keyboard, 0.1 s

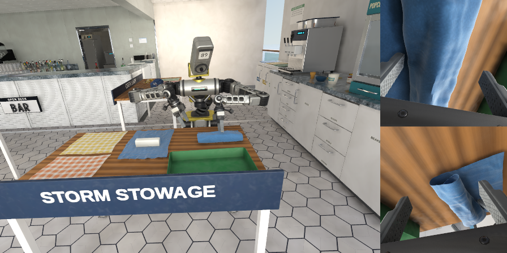R -55 444 1172, 42 91 -7, 18 0 98, 90. L 167 520 1170, 1 86 -51, 1 -51 -86, 101. Base. Camera 1377, -2 38 93, 100 6 0

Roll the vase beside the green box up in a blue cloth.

L> f2 s2 i4
